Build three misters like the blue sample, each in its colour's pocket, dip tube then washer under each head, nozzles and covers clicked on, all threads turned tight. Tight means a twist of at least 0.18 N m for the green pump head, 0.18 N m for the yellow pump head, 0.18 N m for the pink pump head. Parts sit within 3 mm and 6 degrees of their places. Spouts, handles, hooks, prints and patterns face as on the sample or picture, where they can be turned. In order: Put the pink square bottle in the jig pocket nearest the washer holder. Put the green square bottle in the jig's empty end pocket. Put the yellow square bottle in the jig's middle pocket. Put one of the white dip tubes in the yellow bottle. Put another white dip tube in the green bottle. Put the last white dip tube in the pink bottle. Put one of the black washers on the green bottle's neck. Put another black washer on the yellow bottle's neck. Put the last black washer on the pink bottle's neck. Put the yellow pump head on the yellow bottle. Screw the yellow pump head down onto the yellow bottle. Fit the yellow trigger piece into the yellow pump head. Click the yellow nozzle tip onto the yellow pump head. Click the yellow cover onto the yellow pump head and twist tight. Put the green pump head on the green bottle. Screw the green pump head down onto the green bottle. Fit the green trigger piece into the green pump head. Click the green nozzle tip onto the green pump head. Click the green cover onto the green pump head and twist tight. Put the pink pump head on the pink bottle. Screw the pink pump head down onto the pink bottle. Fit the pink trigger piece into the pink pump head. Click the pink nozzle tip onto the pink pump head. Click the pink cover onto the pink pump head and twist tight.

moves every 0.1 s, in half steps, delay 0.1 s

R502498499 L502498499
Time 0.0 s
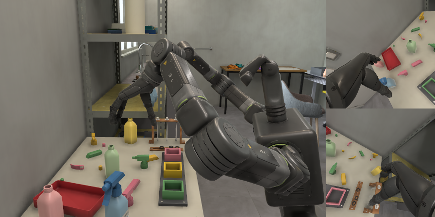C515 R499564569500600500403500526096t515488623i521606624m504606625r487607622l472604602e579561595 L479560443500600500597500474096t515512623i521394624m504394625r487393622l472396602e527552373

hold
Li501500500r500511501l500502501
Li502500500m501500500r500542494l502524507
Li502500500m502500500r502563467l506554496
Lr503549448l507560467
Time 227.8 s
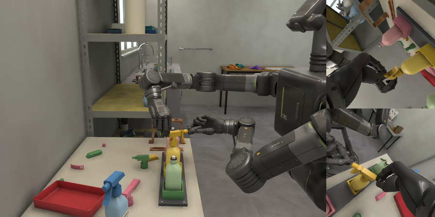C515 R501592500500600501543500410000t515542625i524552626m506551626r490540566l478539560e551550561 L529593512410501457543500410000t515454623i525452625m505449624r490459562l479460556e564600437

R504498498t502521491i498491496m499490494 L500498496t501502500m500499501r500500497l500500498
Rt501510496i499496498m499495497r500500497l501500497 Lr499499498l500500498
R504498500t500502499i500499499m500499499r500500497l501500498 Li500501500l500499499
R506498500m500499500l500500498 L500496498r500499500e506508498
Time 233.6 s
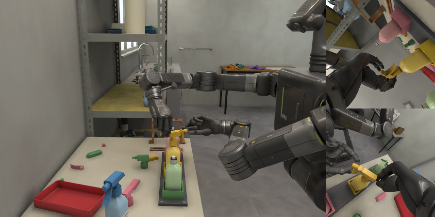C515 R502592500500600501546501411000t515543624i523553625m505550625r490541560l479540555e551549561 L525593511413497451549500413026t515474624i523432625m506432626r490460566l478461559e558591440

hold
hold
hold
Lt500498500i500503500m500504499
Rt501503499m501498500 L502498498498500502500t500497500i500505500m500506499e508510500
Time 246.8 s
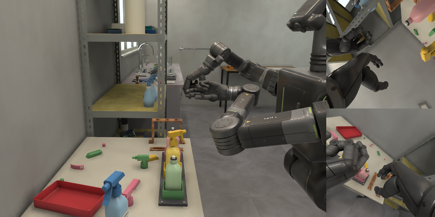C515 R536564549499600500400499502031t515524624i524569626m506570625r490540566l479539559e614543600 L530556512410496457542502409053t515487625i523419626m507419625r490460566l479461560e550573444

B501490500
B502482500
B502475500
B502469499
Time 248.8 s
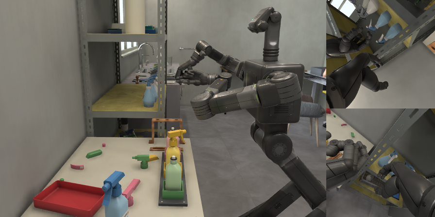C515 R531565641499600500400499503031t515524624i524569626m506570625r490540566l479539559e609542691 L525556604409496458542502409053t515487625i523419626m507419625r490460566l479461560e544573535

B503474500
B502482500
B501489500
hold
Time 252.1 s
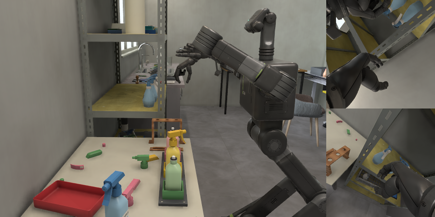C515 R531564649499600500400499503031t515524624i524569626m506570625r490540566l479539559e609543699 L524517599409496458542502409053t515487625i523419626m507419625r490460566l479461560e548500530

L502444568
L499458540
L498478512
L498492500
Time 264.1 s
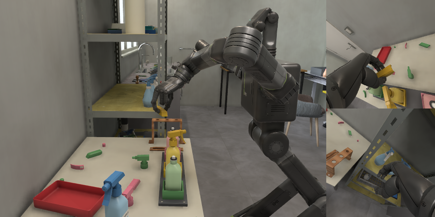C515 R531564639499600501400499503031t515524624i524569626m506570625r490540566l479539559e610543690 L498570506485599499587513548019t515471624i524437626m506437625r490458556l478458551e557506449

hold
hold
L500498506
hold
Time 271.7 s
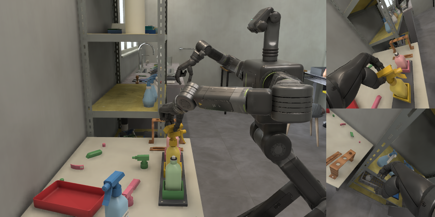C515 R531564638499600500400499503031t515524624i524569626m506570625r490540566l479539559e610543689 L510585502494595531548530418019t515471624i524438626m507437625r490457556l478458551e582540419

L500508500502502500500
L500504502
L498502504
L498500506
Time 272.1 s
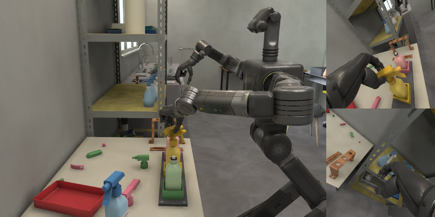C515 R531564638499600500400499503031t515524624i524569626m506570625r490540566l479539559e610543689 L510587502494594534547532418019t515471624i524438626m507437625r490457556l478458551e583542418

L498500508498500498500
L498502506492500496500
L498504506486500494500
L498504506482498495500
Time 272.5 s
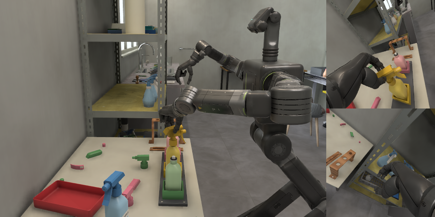C515 R531564638499600500400499503031t515524624i524569626m506570625r490540566l479539559e610543689 L510587503496595530547529417019t515471624i524438626m507437625r490457556l478458551e580540419

L498506506480498499500
L500508506480498503500e484474511
L504510506480500505500e484476511
L506506506480500503500
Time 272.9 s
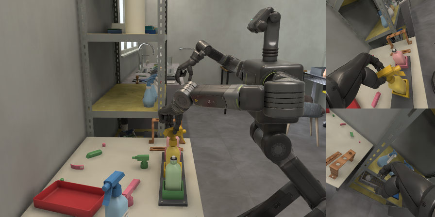C515 R531564638499600500400499503031t515524624i524569626m506570625r490540566l479539559e610543689 L510589504496598518549517414019t515471624i524438626m507437625r490457556l478458551e577536421

L506506504482500499500
L502504502488500496500
L500502500492500498500
hold
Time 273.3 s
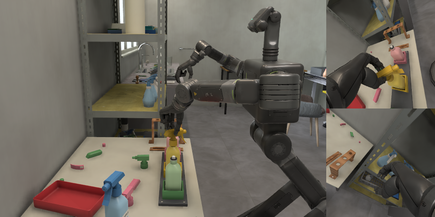C515 R531564638499600500400499503031t515524624i524569626m506570625r490540566l479539559e610542689 L511590504497600507549508413019t515471624i524438626m507437625r490457556l478458551e574533423

hold
hold
hold
L500504500
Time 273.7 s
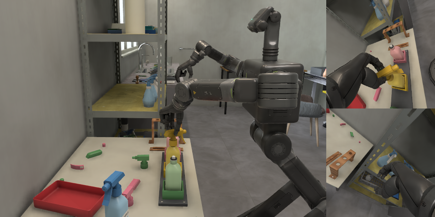C515 R531564638499600500400499503031t515524624i524569626m506570625r490540566l479539559e610542689 L510590504496600506549507413019t515471624i524438626m507437625r490457556l478458551e574533423

L500508500t506462483i497521492m498516493
L500512498t506460481i496522491m498518492
L500514498
L500518498i497523490
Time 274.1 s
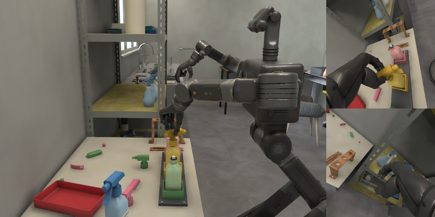C515 R531564639499600500400499503031t515524624i524569626m506570625r490540566l479539559e610542689 L511591504496600506549507413018t515470624i522437626m505437625r490457556l478458551e574534423

L500522498
hold
L500522498500500496500t505461481i496522491m500519491
hold
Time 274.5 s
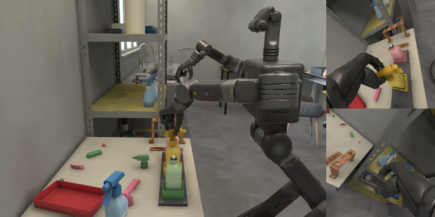C515 R531564638499600500400499503031t515524624i524569626m506570625r490540566l479539559e610542689 L510591504495600506549508413018t515471624i525438626m505437625r490457556l478458551e574534423

hold
L500526498
L500532498
hold
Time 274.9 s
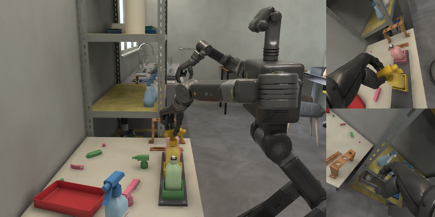C515 R532564638499600500400499503031t515524624i524569626m506570625r490540566l479539559e610542689 L510591505495600506549508413018t514471624i523438626m505437625r490457556l478458551e574534423

hold
L500530498
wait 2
L500516498
L500504496500504496500
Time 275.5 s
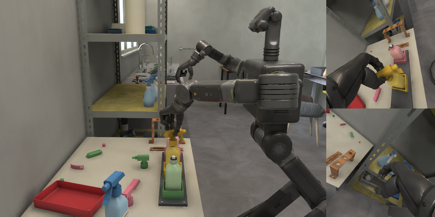C515 R532564638499600500400499503031t515524624i524569626m506570625r490540566l479539559e610542689 L510591504496600506549507413018t514471624i523438625m505437624r490457556l478458551e574534423

L500502498500522498500
L500504498500546500500
L500504498500572500500
L500504500500590498500e443512534
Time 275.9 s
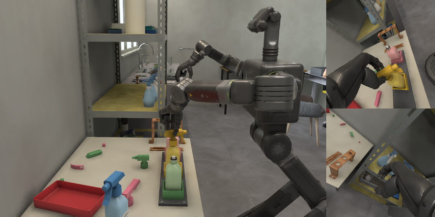C515 R531564638499600500400499503031t515524624i524569626m506570625r490540566l479539559e610542689 L511591504498600506524506403018t515471624i523437626m505437625r490457556l478458551e570536425

L500504502502598498500
L498504502502600500500e426506555
L500504502502602500500
L500504502500602500500
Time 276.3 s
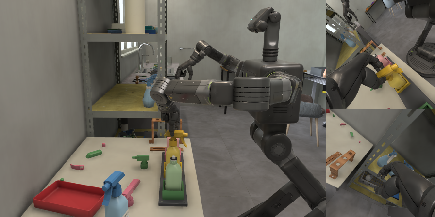C515 R531564638499600500400499503031t515524624i524569626m506570625r490540566l479539559e610543689 L511591504502600506459507409018t515471624i523437626m505437625r490457556l478458551e556537435

L500504502500600498500e429500577
L500504502500600498500
L500504502500602498500
L502504502500598498500e451502574
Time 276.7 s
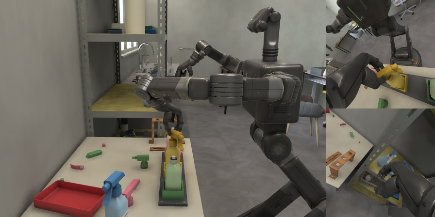C515 R531564638499600500400499503031t515524624i524569626m506570625r490540566l479539559e610543689 L511591504506600503411507455018t515471624i523437626m505438625r490457556l478458551e543538449

L502504502500588500500e462494563
L502504500500574500500e474476553
L502502500500550500500
L502504500500526498500t501460481m500517492
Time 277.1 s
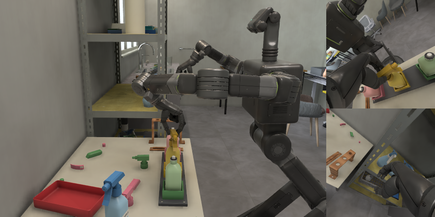C515 R531564639499600500400499503031t515524624i524569626m506570625r490540566l479539559e610543689 L511591504507600500400507503018t518471624i523437626m505439624r490457556l478458551e538534459

L502504498500512498500
L500504498500508500500e496496508
L502504498500508500500e498492506
L502502500500508500500e498488508
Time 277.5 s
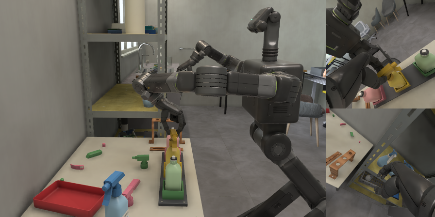C515 R531564639499600500400499503031t515524624i524569626m506570625r490540566l479539559e610543689 L511591504507600499401507509018t518471624i523436626m504439624r490457556l478458551e538533461

L502502500500508498500t498460481i497524490e498490508
L502502500500508498500e498492508
L502504500502508500500e498492508
L502502500502508500500
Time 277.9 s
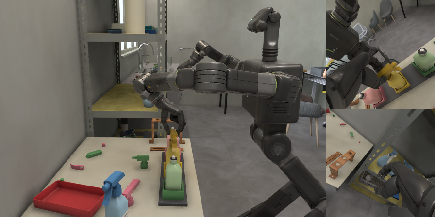C515 R531565639499600500400499503031t515524624i524569626m506570625r490540566l479539559e610543689 L511591504507600498401507514018t518471624i521436626m504439624r490457556l478458551e538531462

L502502500500510500500t497461481
L502502500500510498500
L502502500500514498500
L502502500500518500500t496461481m502515492
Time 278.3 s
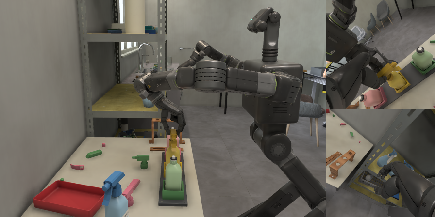C515 R531564639499600500400499503031t515524624i524569626m506570625r490540566l479539559e610543689 L511591504507600498402507520018t518471624i521436626m504439624r490457556l478458551e537531463

L502502500500518500500
L502498498500496500500
Lt494461481m499515493
hold
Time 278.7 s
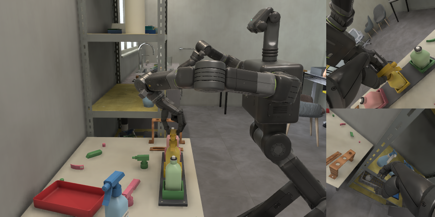C515 R531565639499600500400499503031t515524624i524569626m506570625r490540566l479539559e610543689 L511591504507600498402507520018t517471624i522436626m507439625r490457556l478458551e537531463

hold
hold
L502498500500514500500
L502498500500524500500
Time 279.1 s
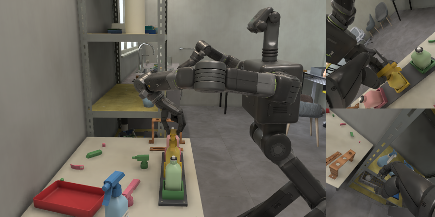C515 R531565639499600500400499503031t515524624i524569626m506570625r490540566l479539559e610543689 L511591504507600498403507523018t517471624i521436626m506438625r490457556l478458551e537531463

L502498500500520498500
Lt494461481m500516492
hold
hold
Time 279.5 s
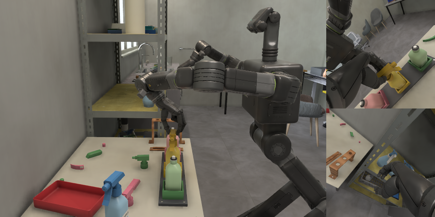C515 R531565639499600500400499503031t515524624i524569626m506570625r490540566l479539559e610543689 L511591504507600497405508530018t517471624i521436626m507439625r490457556l478458551e537531464

hold
L502500498500490500500t491467485i500519493m499512494
L502500498500476500500t490474490i501516495m499509496r500500499e504496494
L502498498500470500500t491478492i501513496m499507497
L502500498500468500500t492481494i499511497
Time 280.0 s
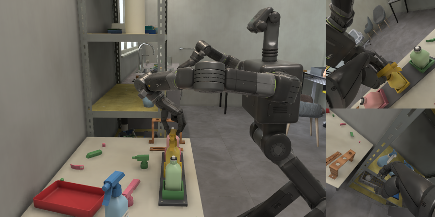C515 R531564639499600500400499503031t515524624i524569626m506570625r490540566l479539559e610543689 L511591504507600498402508519019t515471624i524437626m506437625r490457556l478458551e537530463

L502500498502468500500t494483494i499509497m500507497
L502500500500468500500t496484496m500506498
L502500500500472500500t498486496i499507498
L502498502500478500500i498506499
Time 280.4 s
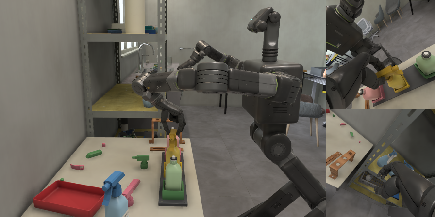C515 R531564638499600500400499503031t515524624i524569626m506570625r490540566l479539559e610543689 L511591504508600499400508497020t511472624i525438625m506436625r490457556l478458551e539532459

Lt500487497i498505499
L500500500500496500500t502487497
Lt503488497
hold
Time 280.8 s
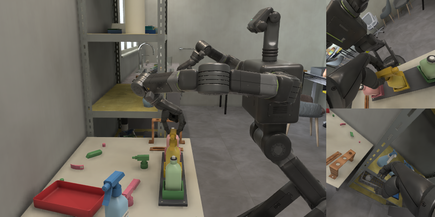C515 R531565639499600500400499503031t515524624i524569626m506570625r490540566l479539559e610543689 L511591504508600500401508489020t510472624i524438626m506435626r490457556l478458551e539532458

Lt504488497
hold
L502500498500498500500
L502500498500494500500
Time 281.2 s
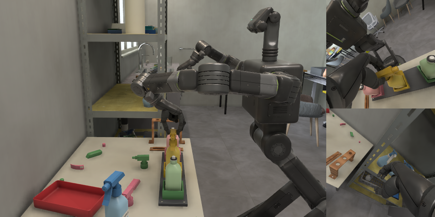C515 R531565639499600500400499503031t515524624i524569626m506570625r490540566l479539559e610543689 L511591504508600500401508489020t512472624i524438626m506435626r490457556l478458551e539532458

L502500498500492500500
Lt504488497
L500500498
L500500498
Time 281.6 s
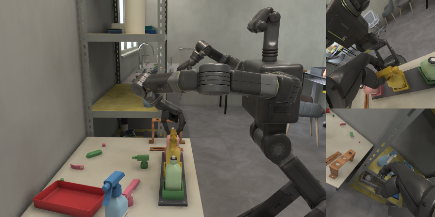C515 R531565639499600500400499503031t515524624i524569626m506570625r490540566l479539559e610543689 L511591504508600500401508486020t512472624i524438626m506436626r490457556l478458551e540532457

hold
Lt503491498i499504499m500505498
Lt501497499i500501499m500502499
L502498498t500501500i500499500m500499500
Lt500501500i500499500m500499500
L500494498t500502500i500498500m500498500
L500482498t500502500i500498500m500498500e504488500
L502468498500496500500t500505500i500493500m500495500r500501501l500501501e504480500
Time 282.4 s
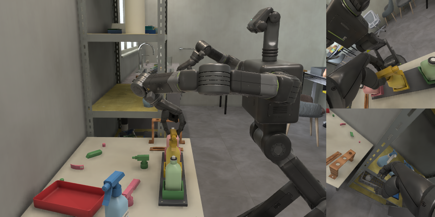C515 R531565639499600500400499503031t515524624i524569626m506570625r490540566l479539559e610543689 L511590504508600500401508486025t513475624i524436626m507433626r490457556l478458551e540531457

L502456490500476502500t501505500i500492500m500494500r500501502e519476477
L501450482500450502500t502503500r500501505l501502505e529478459
L499454468500422502500r500501504l501501504e552480430
L499462458500406502500r500501506l501501506e565488416
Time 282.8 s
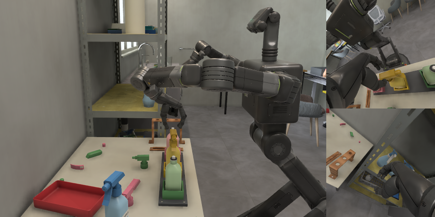C515 R531565639500600500400500503031t515524624i524569626m506570625r490540566l479539559e610543689 L511582502507600501407507464037t514479624i524428626m507427626r490458559l478460554e545527450

L498470454500396502500r500501505e579494407
L500478456498392502500r500501504l501501503e589498409
L501480460498392502500r500500502e597500415
L499482462498392502500l500500501e599502424
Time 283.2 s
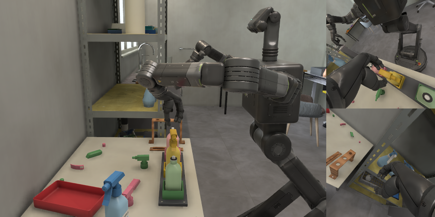C515 R531564638499600500400499503031t515524624i524569626m506570625r490540566l479539559e610543689 L510577494503600504453505412037t514479624i524427626m507427626r490460565l479461559e562526432

L499482464498394500500e596506437
L499484464498394500500e596510445
L499484464498394500500e588514455
L497484464498394500500i499501499e579512465
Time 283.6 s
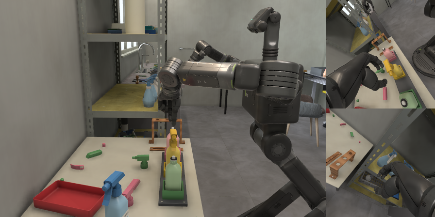C515 R531564638499600500400499503031t515524624i524569626m506570625r490540566l479539559e610543689 L510574486500600503525503403037t514479624i524427626m507427626r490460566l479461560e581528421

L497484464498396498500
L497484462498396498500
L497484458498396498500e526524489
L494480454498398498500
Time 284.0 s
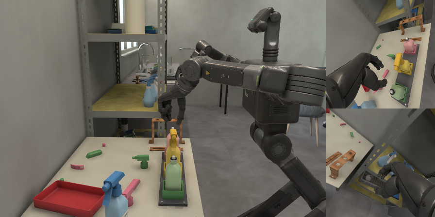C515 R531564638499600500400499503031t515524624i524569626m506570625r490540566l479539559e610543689 L509571479499600501582501443037t514479624i523428625m507427626r490460566l479461560e591531417

L492482456500414498500
L493482464500434498500
L495488478498462498500
hold
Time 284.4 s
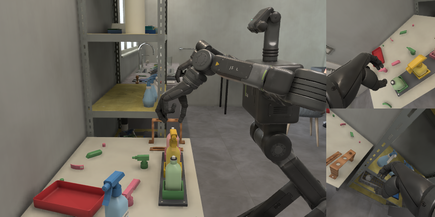C515 R531564638499600500400499503031t515524624i524569626m506570625r490540566l479539559e610543689 L508567471500600501600500493037t514479624i523428625m507427626r490460566l479461560e591531417

hold
L500500500500500500500
hold
hold
B500502500
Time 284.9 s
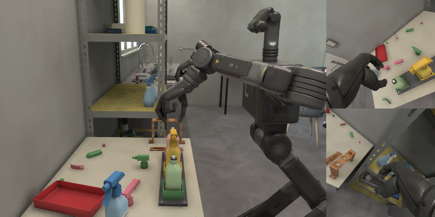C515 R531564638499600500400499503031t515524624i524569626m506570625r490540566l479539559e610543689 L508567471500600500600500496037t514479624i523428625m507427626r490460566l479461560e591531417

B499509500
B497520500
B495532501
B494543501
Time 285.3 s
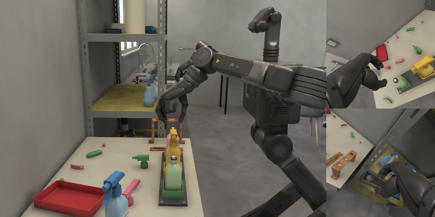C515 R532565632500600499400500503031t515524624i524569626m506570625r490540566l479539559e610543681 L509567465500600499600500496037t514479624i523428625m507427626r490460566l479461560e592531410

L502502488 B493552501
B492558501
B491562501
B490564501
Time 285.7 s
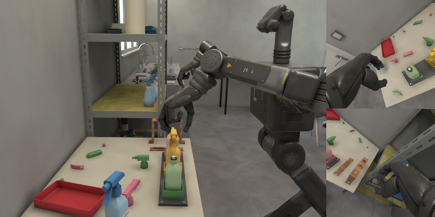C515 R534564607499600500400499503031t515524624i524569626m506570625r490540566l479539559e613543658 L512567439500600500600500497037t514479624i523428625m507427626r490460566l479461560e595531386

B490565501
B491563501
B492559501
B493553500
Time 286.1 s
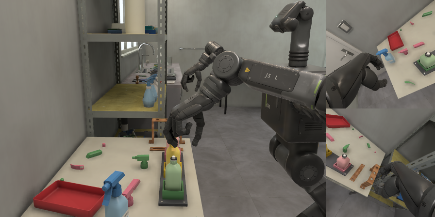C515 R537564580499600500400499502031t515524624i524569626m506570625r490540566l479539559e616543631 L515567412500600500600500497037t514479624i523428625m507427626r490460566l479461560e598531360

B494544500
B495535500
B496524501
B498513501
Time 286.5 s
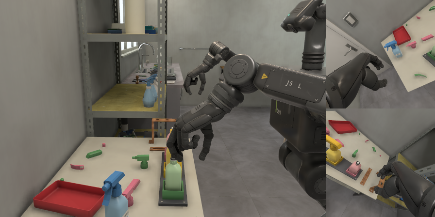C515 R539564565499600500400499502031t515524624i524569626m506570625r490540566l479539559e618543616 L517567397500600501600500497037t514479624i523428625m507427626r490460566l479461560e600530345

hold
hold
hold
hold
